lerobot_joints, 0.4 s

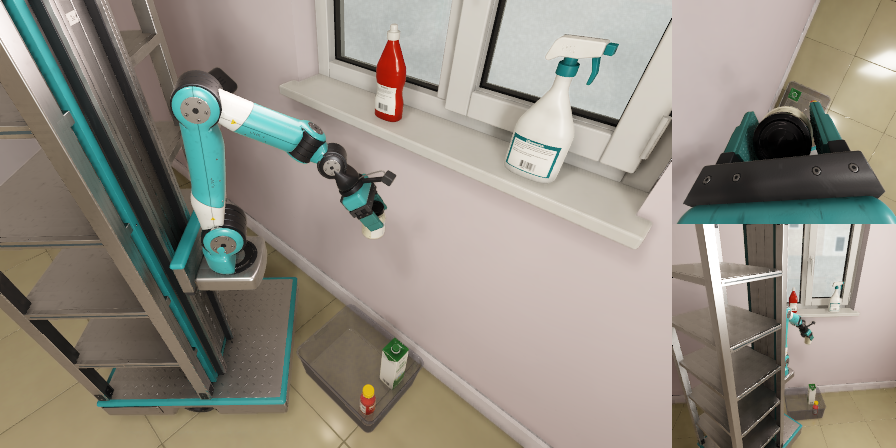R joints -9 -2 131 13 17 14, 626 -96 815, 57 -13 -81, -22 -98 0, 59. Torso joints 382. Camera 540 -820 1452, -2 74 -67, 100 0 -3
{"j1.pos": -9.2, "j2.pos": -1.7, "j3.pos": 130.7, "j4.pos": 13.2, "j5.pos": 16.6, "j6.pos": 13.8, "grip.pos": 63, "t1.pos": 381.9}

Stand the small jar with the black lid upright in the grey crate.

{"j1.pos": -11.6, "j2.pos": 12.3, "j3.pos": 139.5, "j4.pos": 17.8, "j5.pos": -3.5, "j6.pos": 27.6, "grip.pos": 60, "t1.pos": 381.9}
